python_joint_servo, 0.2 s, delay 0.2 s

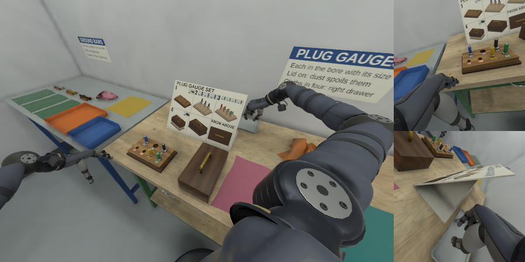R joints 96 103 -99 72 122 -64 -74, 367 -687 1009, 9 -14 -99, 85 52 0, 14, tips 15 26 124, 15 68 125, 7 43 74, -10 40 66, -22 39 59. L joints 69 24 -71 61 99 -59 -20, 637 47 944, -24 -23 -94, -62 78 -3, 96, tips 15 12 123, 21 -106 124, 4 -106 125, -13 -107 122, -28 -104 102. Torso joints 732. Base. Head -41 41. Camera 113 -56 1452, 56 -50 -66, -66 -75 0
right.servo_j([1.680, 1.803, -1.735, 1.260, 2.122, -1.113, -1.299])
right.gripper.move(0.014)
right.move_thumb(0.015, 0.026, 0.124)
right.move_index(0.015, 0.068, 0.125)
right.move_middle(0.007, 0.043, 0.074)
right.move_ring(-0.010, 0.040, 0.066)
right.move_little(-0.022, 0.039, 0.059)
left.servo_j([1.211, 0.413, -1.237, 1.060, 1.733, -1.022, -0.351])
left.gripper.move(0.096)
left.move_thumb(0.015, 0.012, 0.123)
left.move_index(0.021, -0.106, 0.124)
left.move_middle(0.004, -0.106, 0.125)
left.move_ring(-0.013, -0.107, 0.122)
left.move_little(-0.028, -0.104, 0.102)
torso.move(0.732)
base.move(0.000, 0.000, 0.000)
head.move(-0.722, 0.723)

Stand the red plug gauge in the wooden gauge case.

right.servo_j([1.678, 1.622, -1.809, 1.005, 2.277, -1.238, -1.600])
right.move_thumb(0.015, 0.026, 0.125)
right.move_index(0.015, 0.067, 0.126)
right.move_middle(0.006, 0.043, 0.074)
right.move_little(-0.021, 0.039, 0.059)
left.servo_j([1.211, 0.412, -1.237, 1.058, 1.734, -1.023, -0.352])
